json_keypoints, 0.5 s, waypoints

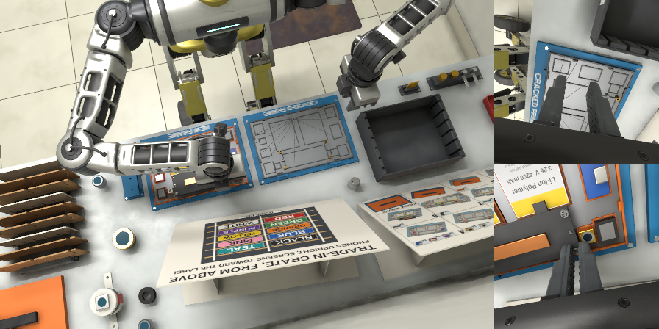R 404 -83 26, 0 0 -100, 5 100 0, 7. L 310 255 111, 0 0 -100, 100 -1 0, 25. Base. Camera 668 -67 989, -29 5 -96, 25 97 -2
{"right": {"points": [404.0, -83.7, 145.6, 403.5, -96.9, 25.5, 405.0, -69.6, 25.6]}, "left": {"points": [310.4, 255.3, 231.0, 332.5, 255.3, 110.9, 287.6, 255.6, 111.0]}, "base": [0.0, 0.0, 0.000]}

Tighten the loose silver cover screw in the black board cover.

{"right": {"points": [403.6, -83.2, 144.6, 395.4, -87.8, 24.5, 413.1, -78.5, 24.6]}, "left": {"points": [310.6, 254.8, 231.0, 332.6, 255.1, 110.9, 287.7, 255.4, 111.1]}, "base": [-0.1, -0.1, 0.000]}
